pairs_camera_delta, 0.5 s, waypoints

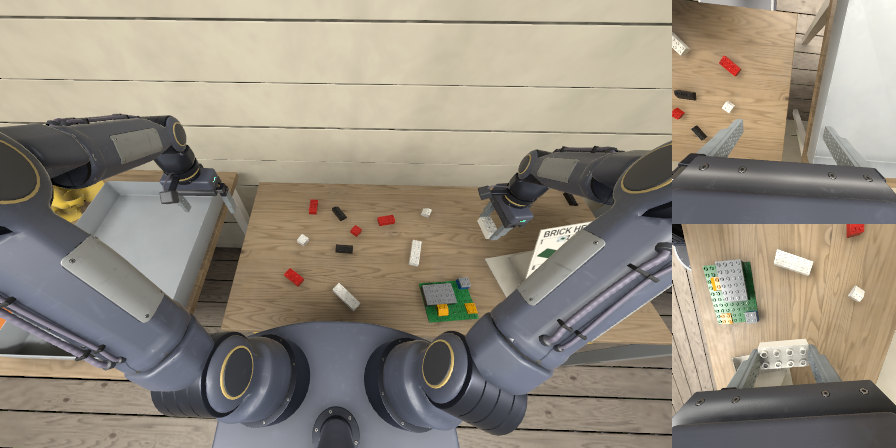R 442 5 722, 0 55 83, -8 -83 55, 62. L -333 -44 661, 0 55 83, -100 -2 1, 110. Base. Camera 835, 0 -55 -83

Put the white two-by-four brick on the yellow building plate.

R: position x=-8 y=+204 z=+31 grip=-10 | L: position x=+0 y=+0 z=+0 | base forward=+0 left=+0 turn_left=+0.0
